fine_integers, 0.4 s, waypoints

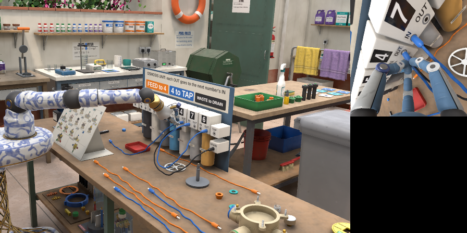R 689 -454 215, 78 6 -62, -62 -5 -78, 2, tips 0 -8 145, 11 4 147, -6 1 148. Base. Camera -486 -1881 741, 61 75 -26, 78 -63 4
68950,-45423,21454,-17402,16127,-7774,155,0,-823,14472,1137,368,14677,-603,116,14826,0,0,0

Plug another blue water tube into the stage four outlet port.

68614,-45250,21342,-17393,16074,-7717,0,0,-594,14371,193,117,14270,431,-242,14253,-12,-4,-5
